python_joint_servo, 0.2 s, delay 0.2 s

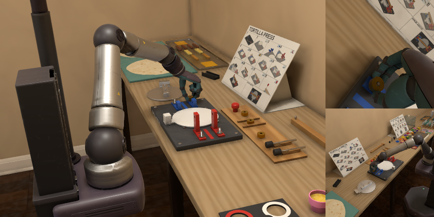R joints -73 43 -28 75 -9 39 51, 474 485 46, -2 0 -100, 98 18 -2, 17, tips 10 32 123, 24 64 125, 6 63 124, -10 40 62, -21 40 55. Torso joints 581. Base. Camera -16 -1067 682, 21 90 -39, 96 -26 -7
arm.servo_j([-1.267, 0.752, -0.495, 1.305, -0.153, 0.687, 0.887])
arm.gripper.move(0.017)
arm.move_thumb(0.010, 0.032, 0.123)
arm.move_index(0.024, 0.064, 0.125)
arm.move_middle(0.006, 0.063, 0.124)
arm.move_ring(-0.010, 0.040, 0.062)
arm.move_little(-0.021, 0.040, 0.055)
torso.move(0.581)
base.move(0.000, 0.000, 0.000)

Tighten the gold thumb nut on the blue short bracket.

arm.servo_j([-1.293, 1.082, -0.716, 0.768, -0.021, 1.478, 1.657])
arm.gripper.move(0.000)
arm.move_thumb(0.018, 0.047, 0.119)
arm.move_index(0.022, 0.056, 0.123)
arm.move_middle(0.006, 0.057, 0.122)
arm.move_ring(-0.010, 0.040, 0.059)
arm.move_little(-0.021, 0.040, 0.053)
